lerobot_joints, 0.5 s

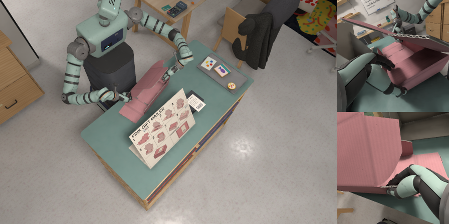R joints 32 50 -7 120 107 -88 95, 467 -148 878, -31 81 -50, 90 8 -43, 0, tips 10 35 104, 18 41 105, 3 49 105. L joints 71 45 -33 79 141 -105 3, 543 112 904, -37 -19 -91, -21 97 -11, 58, tips 13 -4 105, 18 -74 105, 3 -76 105. Torso joints 152. Base. Camera 1184 -609 2239, -29 36 -89, 71 70 5
{"right_j1.pos": 32.1, "right_j2.pos": 50.2, "right_j3.pos": -6.7, "right_j4.pos": 120.1, "right_j5.pos": 107.0, "right_j6.pos": -87.7, "right_j7.pos": 94.7, "right_grip.pos": 0, "right_thumb_x.pos": 10.2, "right_thumb_y.pos": 34.5, "right_thumb_z.pos": 103.7, "right_index_x.pos": 17.8, "right_index_y.pos": 40.8, "right_index_z.pos": 104.7, "right_middle_x.pos": 3.2, "right_middle_y.pos": 49.1, "right_middle_z.pos": 104.8, "left_j1.pos": 70.6, "left_j2.pos": 45.2, "left_j3.pos": -32.6, "left_j4.pos": 78.6, "left_j5.pos": 141.2, "left_j6.pos": -104.6, "left_j7.pos": 3.2, "left_grip.pos": 72, "left_thumb_x.pos": 13.2, "left_thumb_y.pos": -4.4, "left_thumb_z.pos": 104.9, "left_index_x.pos": 17.8, "left_index_y.pos": -73.9, "left_index_z.pos": 105.3, "left_middle_x.pos": 3.4, "left_middle_y.pos": -75.8, "left_middle_z.pos": 105.5, "t1.pos": 152.4, "forward.pos": 0.0, "left.pos": 0.0, "turn_left.pos": 0.0}

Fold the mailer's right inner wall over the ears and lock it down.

{"right_j1.pos": 32.4, "right_j2.pos": 50.4, "right_j3.pos": -7.0, "right_j4.pos": 120.0, "right_j5.pos": 107.1, "right_j6.pos": -87.9, "right_j7.pos": 95.1, "right_grip.pos": 0, "right_thumb_x.pos": 27.0, "right_thumb_y.pos": 70.1, "right_thumb_z.pos": 79.7, "right_index_x.pos": 15.7, "right_index_y.pos": 23.6, "right_index_z.pos": 95.5, "right_middle_x.pos": 4.5, "right_middle_y.pos": 31.8, "right_middle_z.pos": 94.6, "left_j1.pos": 58.6, "left_j2.pos": 44.6, "left_j3.pos": -21.7, "left_j4.pos": 89.8, "left_j5.pos": 130.4, "left_j6.pos": -93.2, "left_j7.pos": -8.5, "left_grip.pos": 70, "left_thumb_x.pos": 13.1, "left_thumb_y.pos": -4.3, "left_thumb_z.pos": 104.9, "left_index_x.pos": 17.8, "left_index_y.pos": -74.0, "left_index_z.pos": 105.3, "left_middle_x.pos": 2.6, "left_middle_y.pos": -73.3, "left_middle_z.pos": 105.6, "t1.pos": 152.2, "forward.pos": -0.1, "left.pos": 0.0, "turn_left.pos": 0.0}
